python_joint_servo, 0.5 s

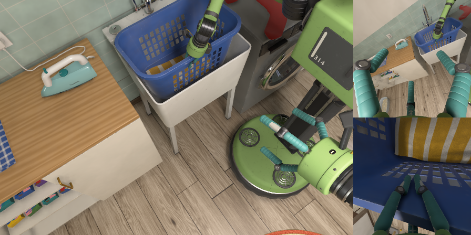R joints 76 99 -117 120 -136 44 102, 325 -480 893, 32 -17 -93, -82 -54 -19, 14. L joints 74 37 -27 95 -62 81 -27, 471 68 1388, 4 -95 -32, -100 -3 -3, 102. Torso joints 828. Camera 700 152 1863, -16 -40 -90, -83 55 -9
right.servo_j([1.325, 1.735, -2.045, 2.092, -2.382, 0.770, 1.785])
right.gripper.move(0.014)
left.servo_j([1.293, 0.644, -0.463, 1.659, -1.090, 1.421, -0.467])
left.gripper.move(0.102)
torso.move(0.828)

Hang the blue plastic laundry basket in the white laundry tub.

right.servo_j([1.277, 1.633, -2.109, 2.037, -2.525, 0.762, 1.937])
right.gripper.move(0.000)
left.servo_j([1.289, 0.649, -0.459, 1.662, -1.086, 1.422, -0.469])
